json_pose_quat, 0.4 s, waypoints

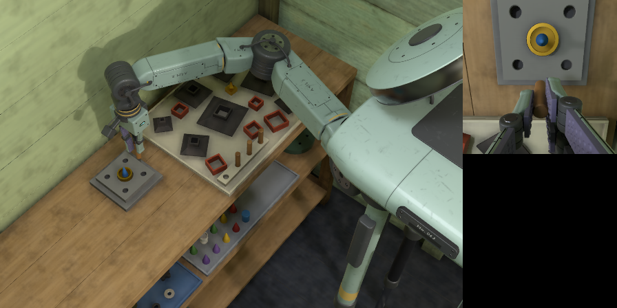R 735 252 860, -1 0 -100, 100 10 -1, 11. Base. Camera -179 793 2247, 42 -41 -81, -70 -71 -1
{"arm": {"position": [0.735, 0.252, 0.860], "rotation": [0.004, -0.672, -0.741, 0.006], "gripper": 0.011}, "base": [0.000, 0.000, 0.000]}

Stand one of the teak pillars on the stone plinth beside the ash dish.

{"arm": {"position": [0.768, 0.274, 0.850], "rotation": [0.000, -0.672, -0.740, 0.001], "gripper": 0.000}}
